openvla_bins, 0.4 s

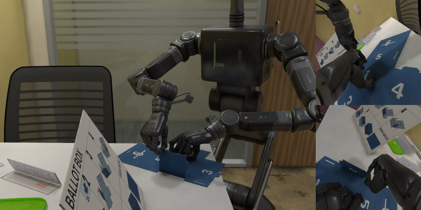R 9 164 960, 13 97 19, -51 23 -83, 0, tips 18 38 105, 19 52 105, 6 45 63, -10 42 56, -22 42 51. L 78 191 1035, -45 89 11, 85 38 37, 27, tips 16 -18 107, 16 -76 108, 6 -44 74, -10 -40 66, -22 -39 60. Base. Camera 483, 0 -96 -27

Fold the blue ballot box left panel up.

127 129 127 128 128 128 0 128 128 128 128 128 128 128 128 128 128 128 128 128 128 128 131 116 122 128 128 128 77 128 128 128 128 128 128 128 128 128 128 128 128 128 128 128 128 128 128
